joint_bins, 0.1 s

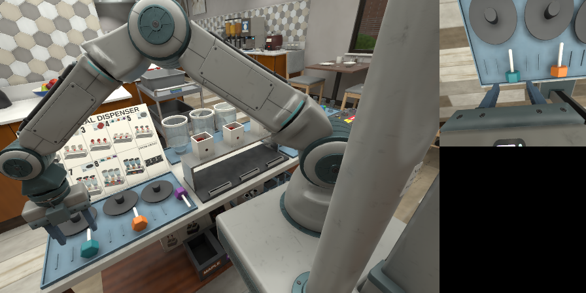R joints -47 49 26 84 -24 53 76, 319 531 94, -1 0 -100, 8 -100 0, 58. Torso joints 526. Base. Camera -144 337 502, 78 -37 -50, -46 -88 -7

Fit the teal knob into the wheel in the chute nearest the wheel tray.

129 131 130 128 124 126 130 134 128 128 128 128
